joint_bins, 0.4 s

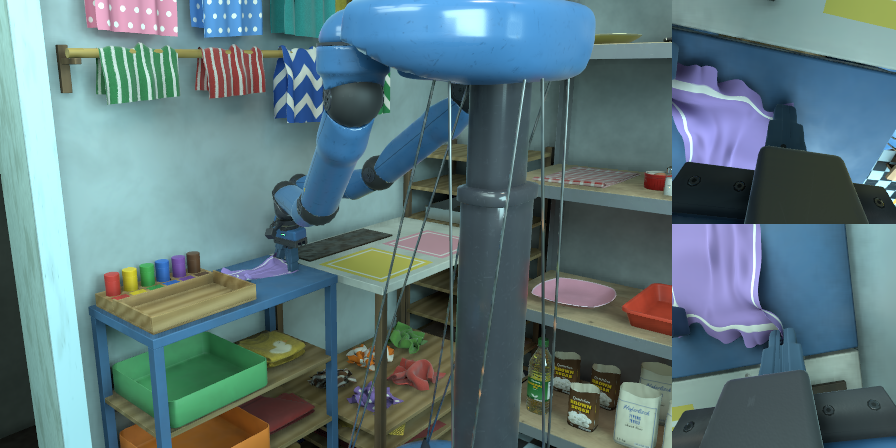R joints -1 45 39 22 -80 -92, 685 -118 752, 5 38 -92, 100 0 6, 2. L joints -29 38 53 4 -89 -61, 580 -76 744, 0 -9 -100, -100 0 0, 0. Torso joints 598. Base. Camera -748 1151 1323, 66 -71 -24, -73 -68 -1

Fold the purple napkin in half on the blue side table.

128 128 128 128 128 128 1 121 117 147 128 120 136 0 128 128 128 128
